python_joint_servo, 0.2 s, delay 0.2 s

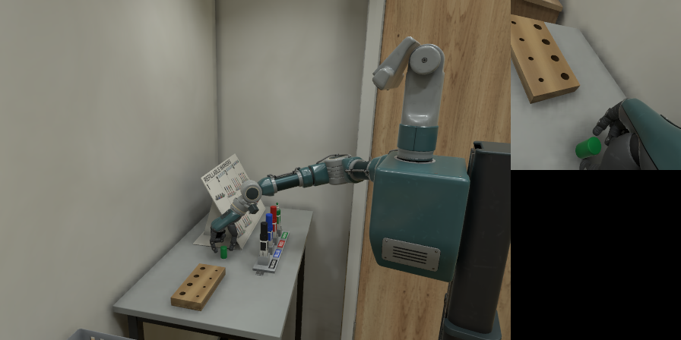R joints 73 44 -89 81 85 -41 -9, 630 -126 34, -1 0 -100, 71 70 0, 23, tips 15 20 124, 15 73 125, 7 44 74, -10 40 66, -22 39 59. Torso joints 677. Base. Camera 1 799 617, 46 -85 -26, -88 -48 1
arm.servo_j([1.278, 0.766, -1.552, 1.418, 1.487, -0.722, -0.161])
arm.gripper.move(0.023)
arm.move_thumb(0.015, 0.020, 0.124)
arm.move_index(0.015, 0.073, 0.125)
arm.move_middle(0.007, 0.044, 0.074)
arm.move_ring(-0.010, 0.040, 0.066)
arm.move_little(-0.022, 0.039, 0.059)
torso.move(0.677)
base.move(0.000, 0.000, 0.000)

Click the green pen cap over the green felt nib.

arm.gripper.move(0.017)
arm.move_thumb(0.015, 0.024, 0.124)
arm.move_index(0.015, 0.067, 0.125)
arm.move_ring(-0.010, 0.040, 0.065)
arm.move_little(-0.021, 0.039, 0.059)
